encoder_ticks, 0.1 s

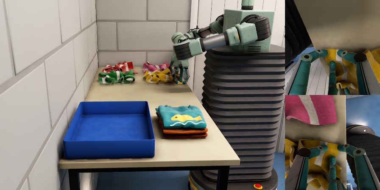R joints 42 63 -58 132 -151 115 61, 338 -301 17, 1 0 -100, -79 61 0, 31, tips 0 -24 146, 20 12 146, -20 12 146. L joints 72 -7 -94 97 -145 111 85, 341 -136 17, 1 0 -100, 96 28 1, 31, tips 0 23 147, 20 -12 147, -20 -12 146. Torso joints 329. Base. Camera 671 1608 506, -5 -95 -31, -100 5 1
2531,2770,1388,3549,330,3356,2747,31,0,-24,146,20,12,146,-20,12,146,2864,1966,983,3154,402,3312,3016,31,0,23,147,20,-12,147,-20,-12,146,329,0,0,2048

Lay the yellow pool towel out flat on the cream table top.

2532,2766,1388,3541,334,3358,2746,23,0,-20,147,17,10,146,-16,10,146,2863,1964,981,3145,402,3309,3011,22,0,19,147,16,-9,147,-17,-10,146,329,0,0,2048
